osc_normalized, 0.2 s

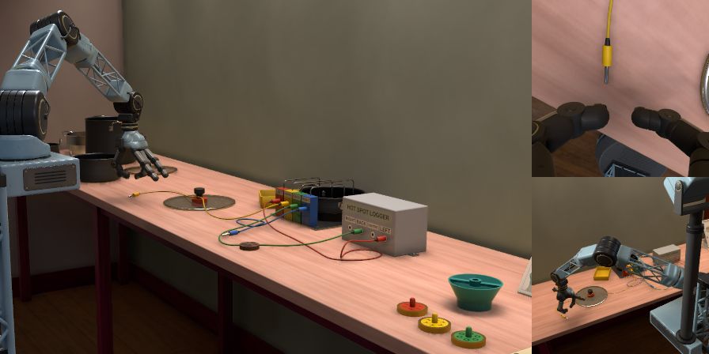R 680 540 81, 1 -3 -100, 46 -89 3, 22, tips 0 -24 158, 30 124 157, 0 22 160, -30 121 160. Camera -657 -1929 559, 61 77 -17, 78 -62 0

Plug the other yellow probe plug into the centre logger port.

[0.009, 0.115, -0.072, -0.009, 0.000, -0.129, 0.70, 0.000, 0.000, 0.000, 0.000, 0.000, 0.000, 0.000, 0.000, 0.000, 0.000, 0.000, 0.000]
